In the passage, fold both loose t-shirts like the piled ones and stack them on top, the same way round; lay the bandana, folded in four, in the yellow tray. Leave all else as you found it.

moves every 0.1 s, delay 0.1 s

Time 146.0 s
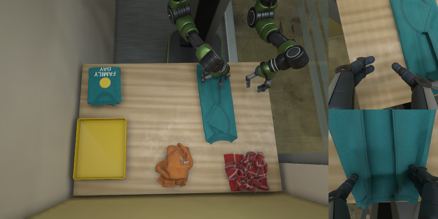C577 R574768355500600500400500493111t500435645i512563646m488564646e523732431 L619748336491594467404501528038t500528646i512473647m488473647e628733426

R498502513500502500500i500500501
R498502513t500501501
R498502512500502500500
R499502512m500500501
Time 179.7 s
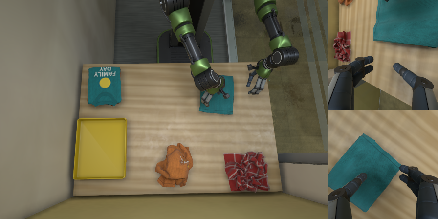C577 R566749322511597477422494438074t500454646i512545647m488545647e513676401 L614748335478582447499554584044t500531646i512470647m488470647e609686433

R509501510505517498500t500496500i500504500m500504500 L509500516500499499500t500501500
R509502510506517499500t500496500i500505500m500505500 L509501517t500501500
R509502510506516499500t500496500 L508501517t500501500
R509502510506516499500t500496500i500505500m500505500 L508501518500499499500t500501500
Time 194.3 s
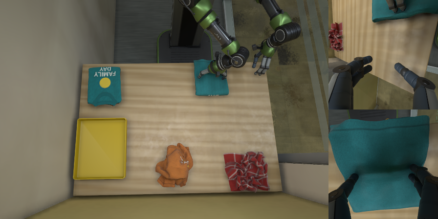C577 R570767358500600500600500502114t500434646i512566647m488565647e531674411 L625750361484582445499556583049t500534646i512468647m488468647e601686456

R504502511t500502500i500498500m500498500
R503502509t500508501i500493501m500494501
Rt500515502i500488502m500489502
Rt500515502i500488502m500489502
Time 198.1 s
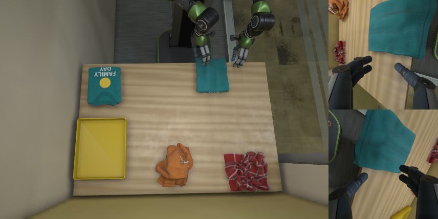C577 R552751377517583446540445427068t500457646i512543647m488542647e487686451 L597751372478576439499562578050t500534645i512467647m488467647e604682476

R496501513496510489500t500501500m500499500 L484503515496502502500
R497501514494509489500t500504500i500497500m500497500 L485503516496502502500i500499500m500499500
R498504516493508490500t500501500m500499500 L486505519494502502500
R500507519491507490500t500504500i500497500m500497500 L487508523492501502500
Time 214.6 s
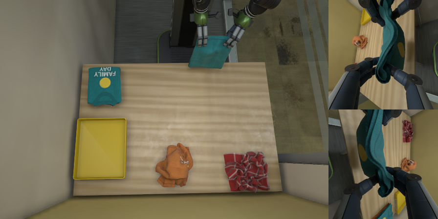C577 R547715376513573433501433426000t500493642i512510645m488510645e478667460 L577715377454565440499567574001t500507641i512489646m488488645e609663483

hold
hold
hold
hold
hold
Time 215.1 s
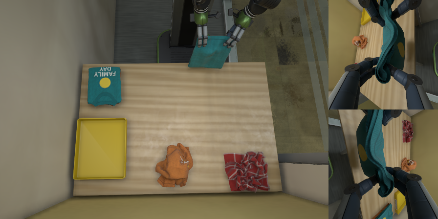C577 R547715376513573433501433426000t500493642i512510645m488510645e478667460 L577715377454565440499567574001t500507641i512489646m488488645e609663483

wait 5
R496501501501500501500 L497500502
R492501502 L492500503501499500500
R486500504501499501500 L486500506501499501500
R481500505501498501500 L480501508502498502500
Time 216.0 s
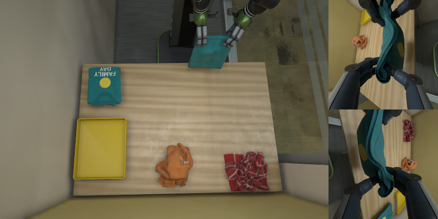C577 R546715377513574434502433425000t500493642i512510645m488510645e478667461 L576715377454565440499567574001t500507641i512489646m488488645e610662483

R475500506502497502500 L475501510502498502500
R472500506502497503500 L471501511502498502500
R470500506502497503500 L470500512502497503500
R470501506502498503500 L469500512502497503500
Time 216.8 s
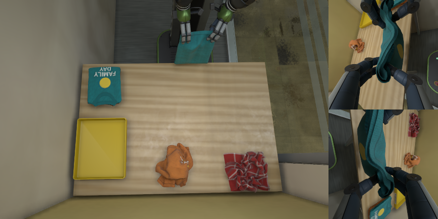C577 R526715381513578439510437423000t500493642i512510645m488510645e477662477 L555715385455566440490563577001t500507641i512489646m488488645e627662477

R470500506502497502500 L469500511502497502500
R470500506502498502500 L469500511502497502500
R472500506502498502500 L472500510502498502500
R476501506502498503500 L476501509502498502500
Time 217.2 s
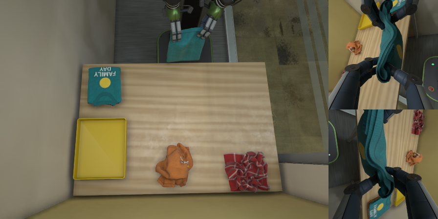C577 R516714383513580441514439422000t500493642i512510645m488510645e481661483 L545714388455566440486561578001t500507641i512489646m488488645e631664471

R481501504501498502500 L481501507
R486501503 L486501506501499502500
L492501504
R497501501500500501500
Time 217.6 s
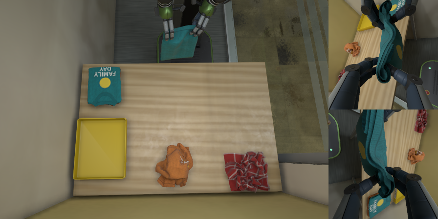C577 R509714384513581443517441421000t500493642i512510645m488510645e487659487 L537715391455567440483559579001t500507641i512489646m488488645e631665466

hold
hold
hold
hold
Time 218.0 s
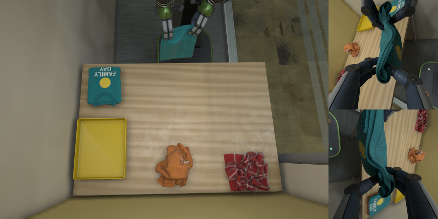C577 R508714385513581443518441421000t500493642i512510645m488510645e487659487 L537715391455566440482559579001t500507641i512489646m488488645e631665465

hold
B500499500
B501492498
B503480495
B504467491
B506456488
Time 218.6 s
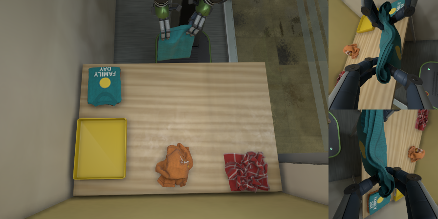C577 R503714384512581442518441421000t500493642i512510645m488510645e483659487 L532714391454566441483559579001t500507641i512489646m488488645e628665464

L494501499 B507448486
B507444485
B507443485
B507446486
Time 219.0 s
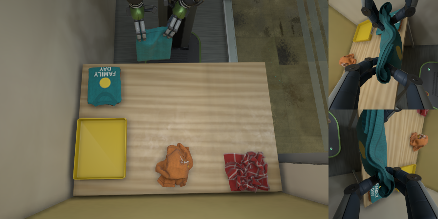C577 R475715383510581442514441420000t500493642i512510645m488510645e463659487 L504715388452566443487559580001t500507641i512489646m488488645e606665458

Lt500486493 B506452487
B505461489
B503473493
B502486496
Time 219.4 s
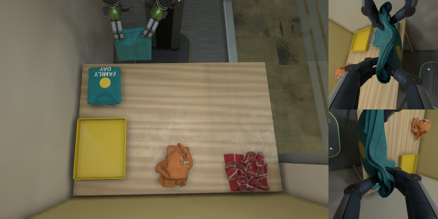C577 R450715383508581442510441420000t500493642i512510645m488510645e440659487 L480715387450567445490559580001t500507641i512489646m488488645e582665452

B504493496
B513491489
B525482479
B535473470
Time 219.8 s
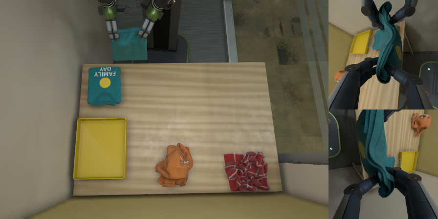C577 R445714382505581441508441420000t500493642i512510645m488510645e436659485 L475714385447566446492559580001t500507641i512489646m488488645e576665445

R492504495501500499500 B541467465
B541466465
R499501500 B536470469
B526479477
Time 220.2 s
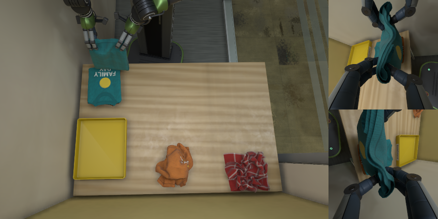C577 R419715370500581442499442419000t500493642i512510645m488510645e423659475 L448715369443567452501559581001t500507641i512489646m488488645e559665421

B513490487
hold
hold
hold
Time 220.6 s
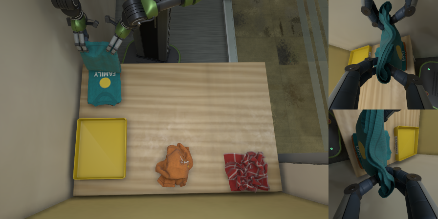C577 R416714370498581441498441419000t500493642i512509645m488510645e421659474 L445714369441566453502559581001t500507641i512489646m488488645e556665417

hold
hold
hold
hold
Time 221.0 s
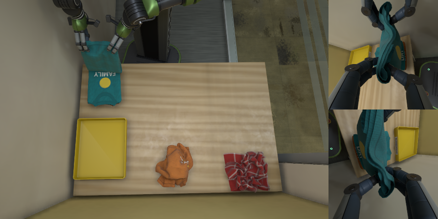C577 R415714369498581441498441419000t500493642i512509645m488510645e421659474 L445715369441566453503559581001t500507641i512489646m488488645e555665417

hold
hold
hold
hold
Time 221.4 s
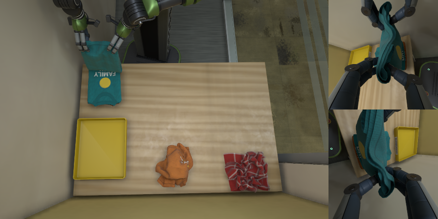C577 R416714369498581441498441419000t500493642i512509645m488510645e421659474 L445714369441566453502559581001t500507641i512489646m488488645e555665417

R497502502500498499500 L497501503500498499500
R495502505501496499500 L495502507501496498500
R491503507501494498500 L492503512501494497500
R490505508501493497500 L490505514501492497500
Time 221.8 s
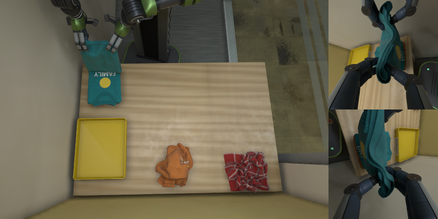C577 R415715370501581442500442419000t500493642i512509645m488510645e423659474 L444715370444567452501558581001t500507641i512489646m488488645e555665415

R489508507501493497500 L490508513501492497500
R491511505501495498500 L491511510501494497500
R494515501500497499500 L495515504501496498500
R498518497 L498518498
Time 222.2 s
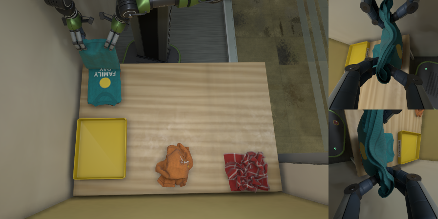C577 R411718372508582443504443418000t500493642i512510645m488510645e432659472 L441718374451570448496558582001t500507641i512489646m488488645e552667410

R500517492 L499517493
R501514488501500500500 L500514488501500500500
R500510484502500500500 L500510483502500501500
R500507480503500500500 L501507480503500501500
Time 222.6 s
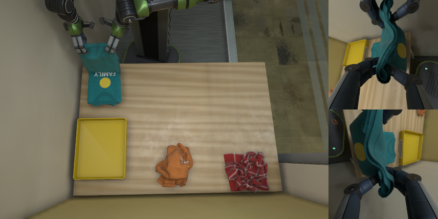C577 R411723370509582443504443418000t500493642i512510645m488510645e430660470 L440723371452571448495557582001t500507641i512489645m488488645e551667410

R500506478504500501500 L501506478504500500500
R500506478504500501500 L500506478504500500500
R500508479504500500500 L500507478504500500500
R500509479504500500500 L501509480503500500500
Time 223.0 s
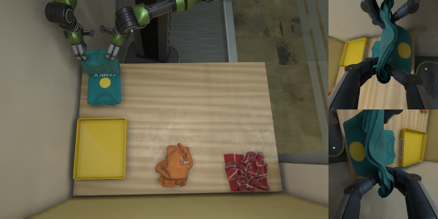C577 R411725361508585448505447415000t500493642i512509645m488510645e425665459 L441725363451573452495552585001t500507641i512489645m488488645e545668413

R501510480504500500500 L501510481503500500500
R501510481504500500500 L500511481504500500500
R500511482504500500500 L500511481504500500500
R500512482504500500500 L500512482504500500500
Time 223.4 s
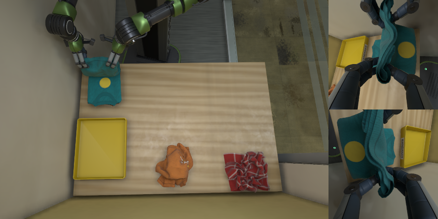C577 R411729354508587452505451413000t500493642i512509645m488510645e422668450 L441729356451575456495548587001t500507641i512489645m488488645e540669412

R500512482504500500500 L501512483504500500500
R501512483505500500500 L501513483504500500500
R501513483505500500500 L501513483505500500500
R500513483505500501500 L500514483505500500500
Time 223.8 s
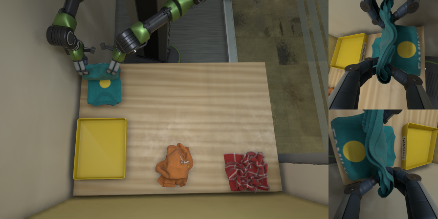C577 R411733348508590456505456410000t500493642i512509645m488510645e421670443 L441733350451577459495544590001t500507641i512489645m488488645e536670411

R500514484505500501500 L500514484505500500500
R500514485505500500500 L500514485505500500500
R500514486505500500500 L501513486505500501500
R500512488504500500500 L500512488504500501500
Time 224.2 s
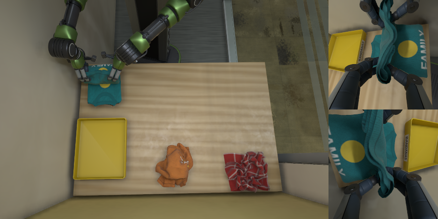C577 R411737343508592462505462408000t500493642i512509645m488510645e419671434 L441738344451579464495538592001t500507641i512489645m488488645e531671407

R500510490503500501500 L501511491503500500500
R501508494503500500500 L500508493502500500500
R501505497
L500502499501500500500
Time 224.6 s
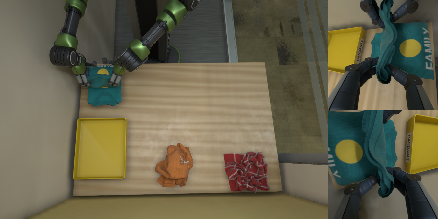C577 R411741339507594466505466406000t500493642i512509645m488510645e418671426 L441741341450580468495535594001t500507641i512489645m488488645e527671404

hold
hold
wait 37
R500502499 L501502499
R500504498501500501500 L501504498501500500500
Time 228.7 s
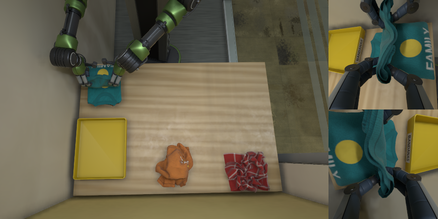C577 R411741339507594466505466406000t500493642i512509645m488510645e418671426 L441741341450581468495534594001t500507641i512489645m488488645e526671404

R500507495503500501500 L501507495503500500500
R500509493504500501500 L500509493504500500500
R500511491505501500500 L500511491505500500500
R501512490505501500500 L501512490505501500500
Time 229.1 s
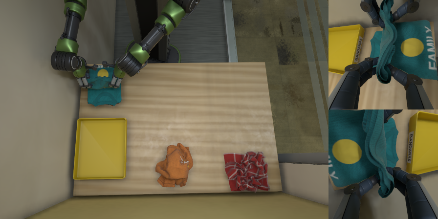C577 R411743337506595470505469405000t500493642i512509645m488510645e418671423 L441743339450582471495531595001t500507641i512489645m488488645e525671402

R501513490506501500500 L501513489505501500500
R501513491506500500500 L501513489506501500500
R500513490506500501500 L501513489506500500500
R500513490506500501500 L500513490506500500500
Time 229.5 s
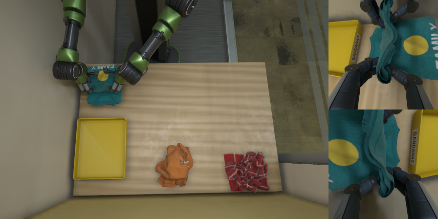C577 R412748334506597477504476403000t500493642i512509645m488510645e417670414 L441748335450583477496524597001t500507641i512489645m488488645e521670396

R500513490506500501500 L501514490506500500500
R500513490507500500500 L500514490507500500500
R501514490507500500500 L500513490507500501500
R501514490507500500500 L500513490507500500500
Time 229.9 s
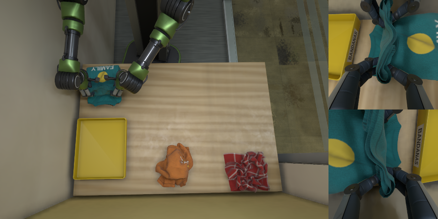C577 R411753329505599486505485401000t500493642i512509645m488510645e416666401 L441753331449585485496515599001t500507642i512489645m488488645e515669387

R501513491506500500500 L501513491507500500500
R500511492506500500500 L501511492506500500500
R500509494505500500500 L501509495505500500500
R500507496m500485494 L500507497503500500500
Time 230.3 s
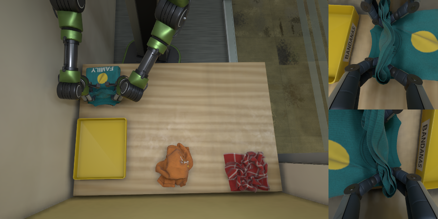C577 R412757327505600493505492400000t500493642i512510645m488510645e416663392 L441757328449585491496508600001t500507641i512489645m488488645e511667380

Ri500486494 L500505498
hold
hold
hold
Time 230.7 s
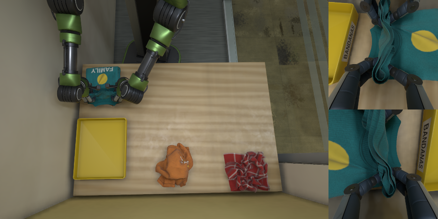C577 R412757326505600495505494400000t500493641i512510645m488510646e415661387 L441757327449586493496506600001t500507641i512489645m488488645e510665377

Rm500485493
hold
hold
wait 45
R500502500501500500500 L501501500501500500500
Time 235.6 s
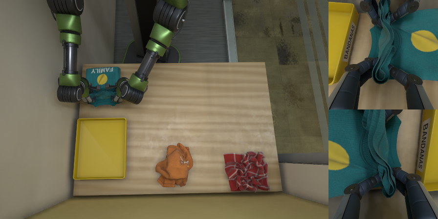C577 R412757326505600494505494400000t500493641i512510645m488510646e415661387 L441757327449586493496506600001t500507641i512489645m488488645e510665377

R500501499i500486494 L500500499
R500500498502501501500t500513494i500487494m500486493 L500499498502500500500
R500499498t500510496i500489496m500488495 L500498497t500488494i500513494m500513495
R500498498t500507498i500492497m500491497 L500498497t500490496i500511496m500510496
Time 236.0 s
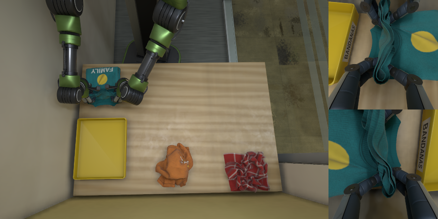C577 R412757325505600497504496400000t500493642i512510645m488510645e415660386 L441757326449586494496504600001t500507641i512489645m488488645e509665376

R501499498500500500500t500505498i500494497m500493497 L500498498t500492497i500510496m500509497
Rt500502500i500496499m500495498 L500499499t500495499i500507498m500507498
R500500499t500495502i500503500m500502500 L501500499t500504502i500499500m500499500
R500500499t500490503i500507501m500507500 L501500499t500510503i500494501m500495501
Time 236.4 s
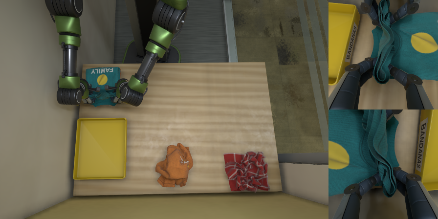C577 R412756324505600497504497400002t500491643i512511646m488511646e415660384 L441756325449586495496504600003t500508643i512489646m488488646e509665375

R500500498t500490503 L500500499t500511503i500493501m500494501
Rt500488502i500508500m500509500 L500500499t500513502i500492501m500493501
Rt500490501i500505500m500505500 Lt500507501i500495500m500496500
hold
